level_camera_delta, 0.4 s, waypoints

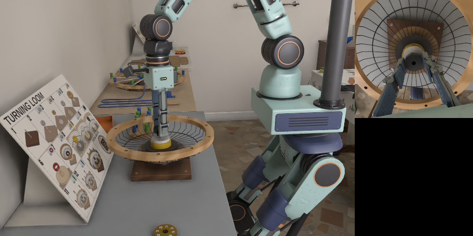R -61 357 924, -1 100 0, -34 -1 94, 38. Base. Camera 487, -1 34 94, 100 3 0

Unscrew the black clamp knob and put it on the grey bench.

R500500500500484500489 B500500500
